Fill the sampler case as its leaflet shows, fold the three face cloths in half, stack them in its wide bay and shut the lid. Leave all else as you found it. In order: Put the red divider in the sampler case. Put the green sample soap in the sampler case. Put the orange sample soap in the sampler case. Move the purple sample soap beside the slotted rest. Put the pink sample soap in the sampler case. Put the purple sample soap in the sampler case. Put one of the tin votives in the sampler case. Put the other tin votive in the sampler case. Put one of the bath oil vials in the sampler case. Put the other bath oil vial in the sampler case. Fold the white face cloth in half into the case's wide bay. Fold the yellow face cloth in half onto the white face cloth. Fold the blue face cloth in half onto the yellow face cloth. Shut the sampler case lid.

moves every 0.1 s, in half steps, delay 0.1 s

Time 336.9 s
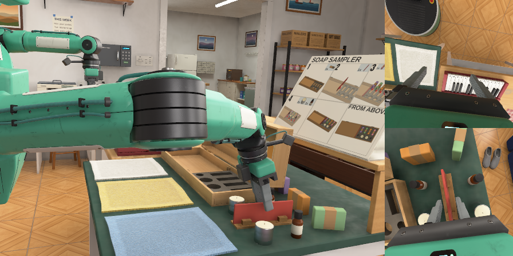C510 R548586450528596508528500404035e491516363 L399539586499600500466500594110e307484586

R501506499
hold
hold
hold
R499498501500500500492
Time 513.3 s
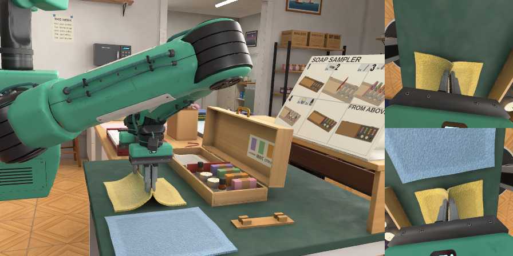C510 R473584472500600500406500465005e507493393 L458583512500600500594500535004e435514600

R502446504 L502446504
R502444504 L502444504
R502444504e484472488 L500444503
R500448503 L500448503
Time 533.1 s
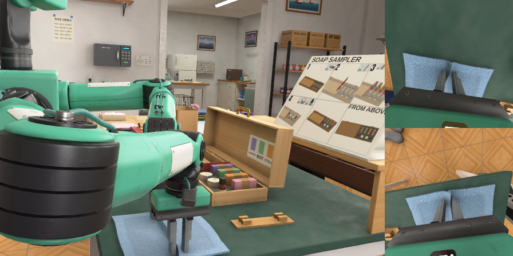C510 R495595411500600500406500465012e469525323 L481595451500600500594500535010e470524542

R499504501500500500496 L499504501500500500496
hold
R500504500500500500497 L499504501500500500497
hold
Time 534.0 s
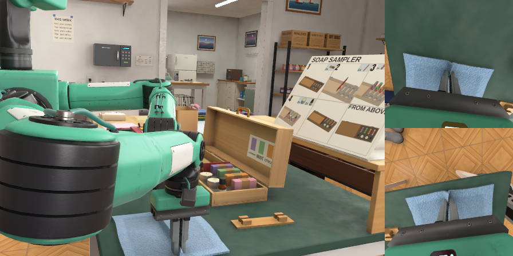C510 R495595411500600500407500464004e469525323 L481595451500600499594500535004e470524542

hold
R501496501 L496496502
R501488501 L496488502
R501476501 L496476502
R500464503 L496464502
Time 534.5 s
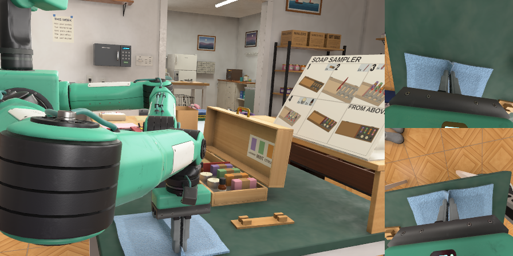C510 R496592411500600500407500465004e469525323 L481591451500600500594500535004e470523542

R499460501 L494460500
R500458503 L496458502e497472497
R500452503 L497454503
R500448506500500500500 L499448504
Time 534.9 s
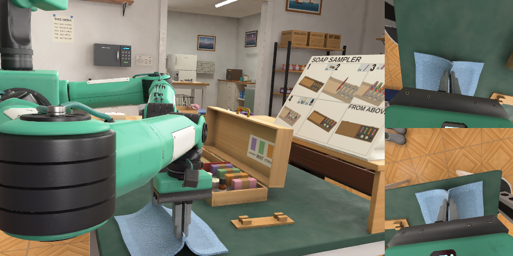C510 R496582411500600500407500465004e469524323 L481582451500600500594500535004e469517542

R500446506 L500444506
R500446506 L502444507
R500446506 L500444506
R500446506 L499446507
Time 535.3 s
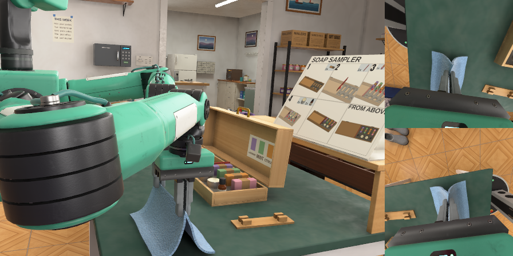C510 R497572413500600500407500465004e470521324 L482571452500600500594500535004e468512544

R499456504 L498456506
R499468504500500500500 L499468504
R499484501 L500482503
hold
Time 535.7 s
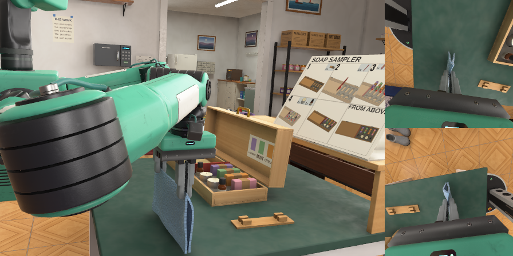C510 R497565413500600500406500465004e470519325 L482565453500600500594500535004e467509544

hold
hold
hold
hold
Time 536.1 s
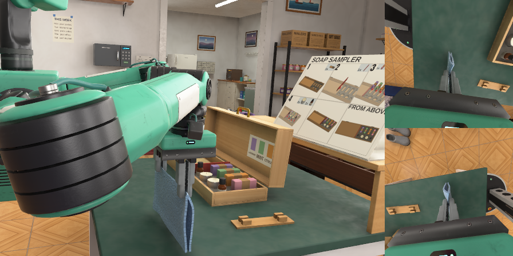C510 R497565413500600500406500465004e470519324 L482564453500600500594500535004e467509544

hold
R496496510 L495496509
R494492522 L493494520
R491488537 L490490539501500499500e490488529
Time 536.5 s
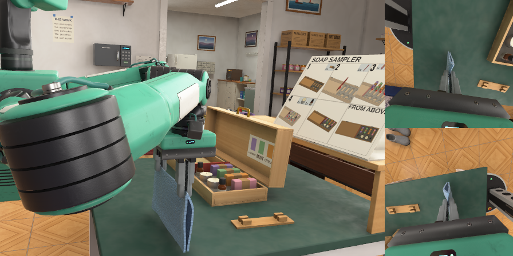C510 R497565415500600500406500465004e472518326 L482564454500600500594500535004e466509546

R486484552500500497500 L486486552
R483480565501500496500e544450547 L484480566501500499500
R481478573 L482478575501500499500
R479478578501500499500 L481478579503500497500
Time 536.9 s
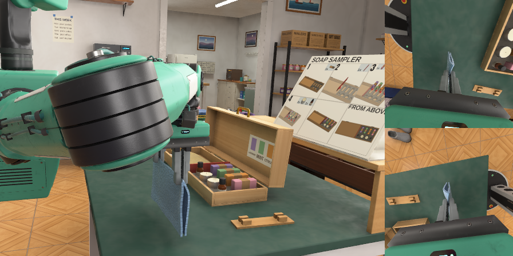C510 R493561430502600501406502465004e481508336 L478560470502600501594498535004e462506559

R481478579503500497500 L481480579
R481478579 L482480578501500499500
R481478579503500497500e542452577 L481480579503500497500e458490572
R482482580e539452580 L481482582e453490571
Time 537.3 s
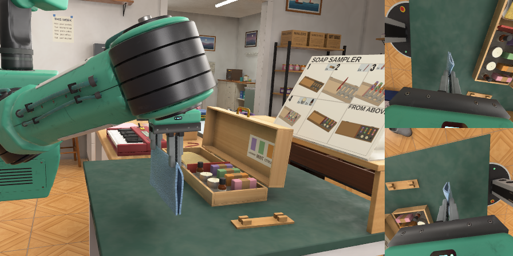C510 R490557445504600502406504465004e491498351 L475557484504600501594496535004e454504574

R482484580501500496500e536458583 L482484580501500496500
R484486582501500496500e534462589 L485486583
R484490585501500496500e531466589 L486490586503498497500
R486492586503500497500e526470592 L486492586503498497500
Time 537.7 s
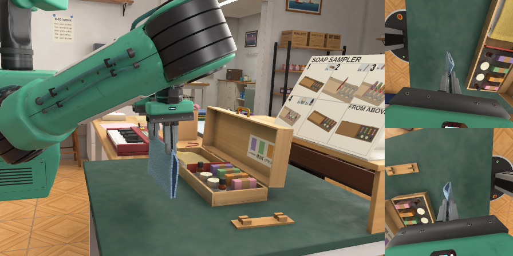C510 R487555462506600502407507465004e498489370 L472554502506600502593494535004e443504590

R486492586503500497500 L486494586504500496500
R486492586502500494500 L486494586
R487494584 L487494584501500496500
R487494584503500497500 L487492584501500496500
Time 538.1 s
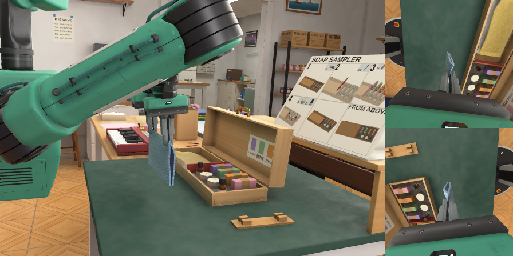C510 R484554481509600503407509465004e502483391 L469553521509600503593491535004e428508603

R485492583503500497500e503482588 L487492584504500496500
R485492583502500494500e497480588 L487492584504500496500
R485492583502500494500e494486588 L487492584
R488492583504500496500e494494585 L487494584501500496500
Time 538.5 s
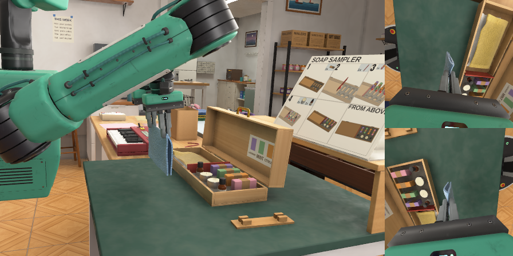C510 R480552502512599504407513465004e501480410 L466552542511599504593488535004e411512614

R492494581504500496500e492498581 L492494581502500494500
R501496578502500494500e489498576 L501494578504500493500
R512496574504500493500 L510496576504498493500
R523496571504500493500 L522496572504498493500
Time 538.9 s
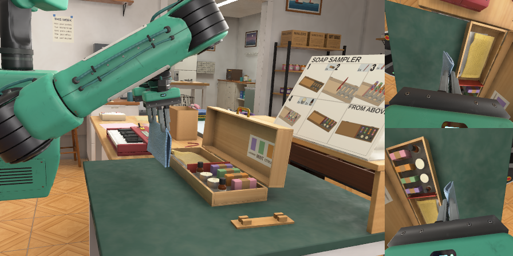C510 R481551517515599506408516466004e499479426 L466551557515599505592484535004e396516620

R532498566504500490500 L533498569505500491500
R538498566504500490500 L538498566505500491500e474510509
R539496564505500488500 L538498566505500488500e472506507
R541496563505500488500 L538496566505500488500
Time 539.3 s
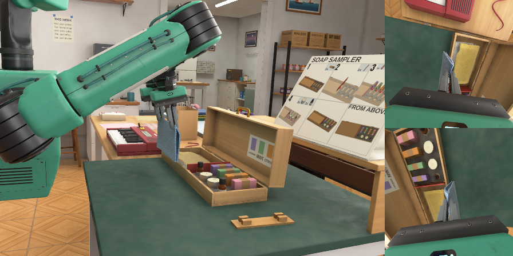C510 R488551532521597508409523466004e497481438 L473551572521597508591477534004e390518622

R542498561505498488500 L539498561505500488500
R546500554504500490500 L546500554505500488500
R551502545505500488500 L550502546505500488500
R559502533505500488500 L556502536505500488500
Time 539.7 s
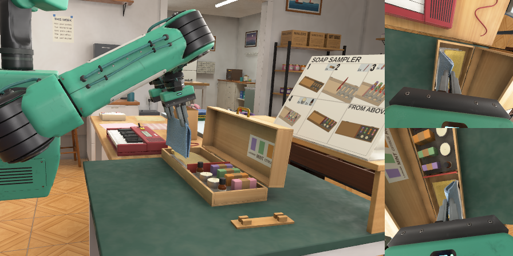C510 R498552545528595510411530467004e494484448 L483552585529595511589469533004e389520622

R563504526505500488500 L561502527505500488500
R567504521505500488500 L562504523505500488500e531498492
R567506521505500488500 L562506520505500488500
R559508520505500488500 L558506519505498488500
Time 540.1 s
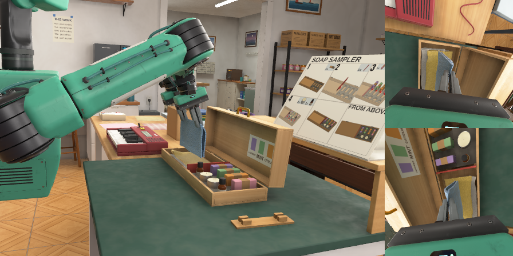C510 R511553551535593513413538468004e495488451 L497553591536592514587462532004e394520621

R552510517504500490500 L551510518504498490500
R543514511504500493500 L542514513
R533516508502500494500 L532518509501500496500
R522518506 L522518506
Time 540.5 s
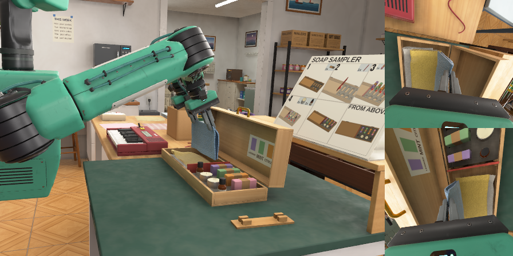C510 R521557555540590515415543468004e495492454 L506557594540591515585458532004e399522620

R516516503 L514516505503500497500
R508512499 L509512502
R504508498 L504506498
R501502499 L501500499500500500500
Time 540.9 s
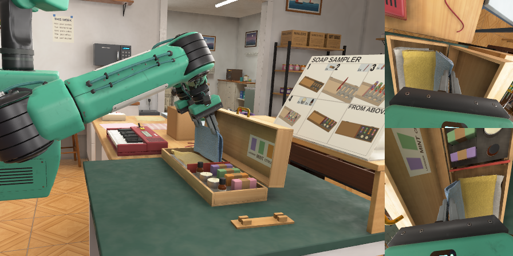C510 R524560556541590515416543468004e496494455 L509560595541590516584456532004e401524620

hold
hold
hold
hold
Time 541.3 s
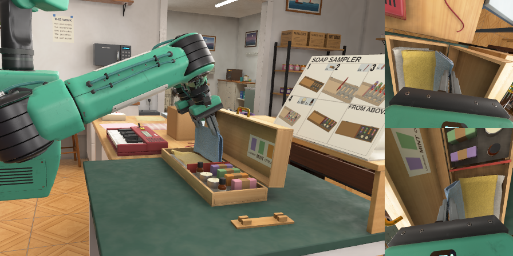C510 R524560556541590515416543468004e496494455 L509560595540590515584457532004e401524620

hold
R501498493e497496503 L500498494
Re499496499
R500496494 L498496496
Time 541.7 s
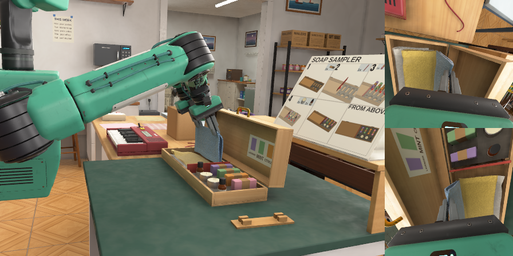C510 R524560555541590515416543468004e496493455 L509560595540590515584457532004e401524620

hold
hold
hold
R504500498 L503498500
R510500501 L510500501
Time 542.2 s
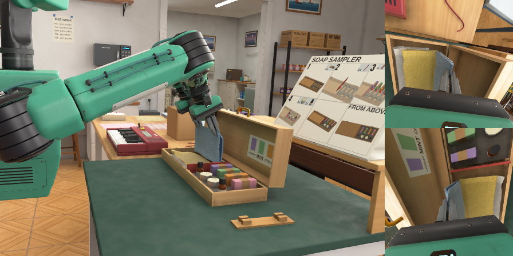C510 R524560555541590515416543468004e496493455 L509560595540590515584457532004e401524620

R517502502 L517504505
R520504504 L519504506
R516508503 L514508505
R507512501 L509512502
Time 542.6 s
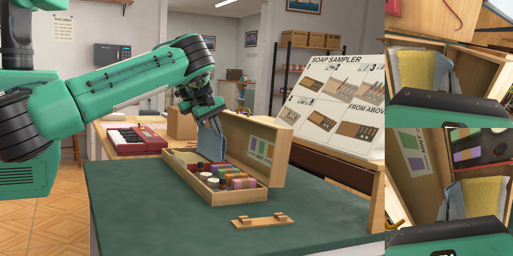C510 R528562557540590515415543468004e496496456 L513561596540590515585457532004e404524619

R500516497 L499514499
R491516495 L491516495
R485516492 L487516494
R484516491 L483516493
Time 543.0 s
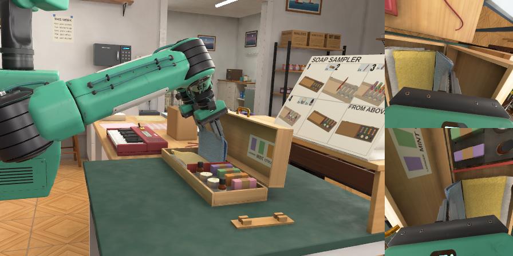C510 R527566556541590515416543468004e496497456 L512565596540590515584457532004e403526619

R482516490 L481516491
R481516491 L481516491
R481516491 L481516491
R481518491 L480516493
